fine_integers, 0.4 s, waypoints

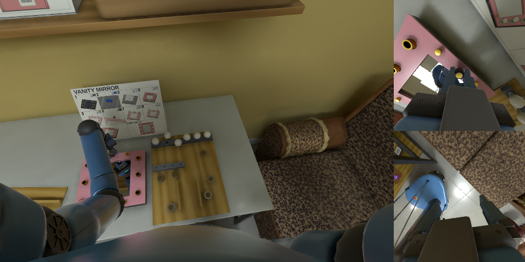R 32 -511 117, 0 0 -100, -40 -92 0, 94. L 470 441 70, 0 0 -100, 72 -70 0, 22. Base. Camera 100 3 884, 54 3 -84, 5 -100 0
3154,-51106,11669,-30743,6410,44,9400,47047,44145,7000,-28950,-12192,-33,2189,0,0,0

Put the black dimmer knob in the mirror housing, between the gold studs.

3163,-51113,11664,-30743,6410,44,9400,47035,44145,5870,-28952,-12198,-23,0,11,-11,-1
